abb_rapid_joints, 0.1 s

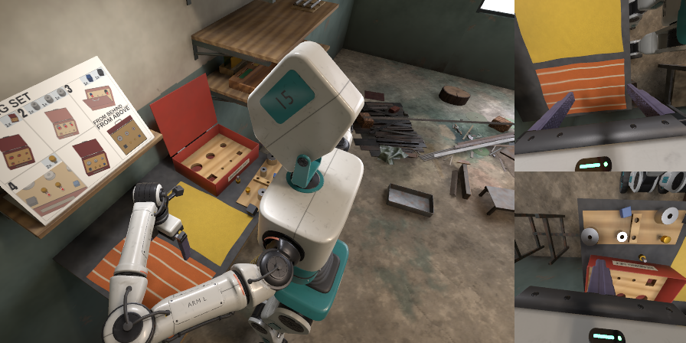R joints 93 85 -89 120 -94 87 -137, 392 -395 147, 14 -2 -99, 13 99 0, 0. L joints 110 58 -97 117 -76 95 -31, 390 249 212, 0 0 -100, -100 0 0, 128. Torso joints 378. Base. Camera -41 510 1039, 30 -60 -74, -88 -47 3
T_ROB_R: MoveAbsJ [92.9,84.5,-88.9,120.1,-93.6,87.3,-136.9], vmax, fine, tool0;
T_ROB_R: g_MoveTo 0.0;
T_ROB_L: MoveAbsJ [110.5,58.2,-97.1,117.2,-75.8,94.5,-31.2], vmax, fine, tool0;
T_ROB_L: g_MoveTo 128.0;
Set_torso [377.7];
Set_base [0.0,0.0,0.0];

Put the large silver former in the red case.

T_ROB_R: MoveAbsJ [91.1,87.7,-89.9,121.6,-95.0,84.9,-138.4], vmax, fine, tool0;
T_ROB_R: g_MoveTo 38.3;
Set_base [-0.1,0.0,0.0];
